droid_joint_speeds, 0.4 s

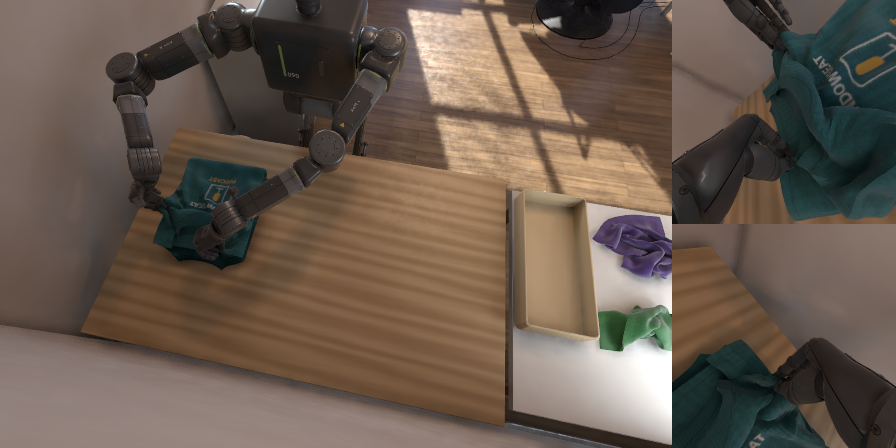R joints 78 54 -80 91 -121 97 -73, 511 -366 127, -7 20 -98, 30 -93 -21, 0, tips 15 40 125, 23 53 126, 2 49 126, -12 47 121, -28 49 109. L joints 76 -14 -80 31 87 -53 -42, 579 -163 77, 11 8 -99, -22 98 5, 0, tips 15 -38 125, 21 -52 126, 5 -50 127, -13 -47 121, -28 -49 109. Torso joints 312. Base. Camera 840 287 1070, -39 -11 -92, -24 97 -1

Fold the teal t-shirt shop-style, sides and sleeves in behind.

[0.00, 0.00, 0.00, 0.00, 0.00, 0.00, 0.00, 1.00, 0.000, 0.000, 0.000, 0.000, 0.000, 0.000, 0.000, 0.000, 0.000, 0.000, 0.000, 0.000, 0.000, 0.000, 0.000, 0.01, -0.02, 0.01, -0.02, 0.00, -0.01, 0.00, 1.00, 0.000, 0.000, 0.000, 0.000, 0.000, 0.000, 0.000, 0.000, 0.000, 0.000, 0.000, 0.000, 0.000, 0.000, 0.000, 0.000, 0.000, 0.000, 0.000]
